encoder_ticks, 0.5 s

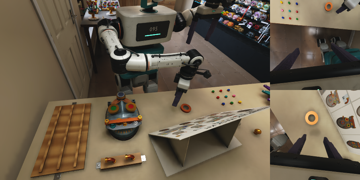R joints 87 7 -87 82 87 -93 31, 451 26 82, -1 -1 -100, 71 -71 0, 70. L joints 154 60 -109 127 -43 102 -114, 260 240 313, 0 0 -100, 0 -100 0, 128. Torso joints 380. Base. Camera 791 -383 610, -65 29 -70, 38 93 4
3039,2124,1060,2986,3040,990,2395,70,3803,2731,805,3488,1557,3209,754,128,380,0,0,2048

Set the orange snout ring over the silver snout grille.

3007,1951,1027,2723,3010,1046,2370,70,3802,2732,804,3490,1557,3207,754,128,381,0,0,2048
